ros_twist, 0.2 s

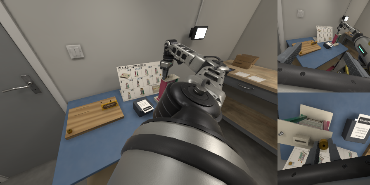R 150 -710 243, 0 0 -100, 22 98 0, 23. L 375 246 496, 7 -98 -16, -99 -8 7, 110. Base. Head -66 37. Camera 76 -80 557, 33 -73 -60, -91 -41 0

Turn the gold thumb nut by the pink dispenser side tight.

right_twist: {linear: {x: 0.000, y: 0.000, z: 0.000}, angular: {x: 0.00, y: 0.01, z: -1.10}}
right_gripper: {position: 0.033}
left_twist: {linear: {x: 0.000, y: 0.000, z: 0.000}, angular: {x: 0.00, y: 0.00, z: 0.00}}
left_gripper: {position: 0.110}
cmd_vel: {linear: {x: 0.000, y: 0.000}, angular: {z: 0.00}}
head: {pan: 0.00, tilt: 0.00}
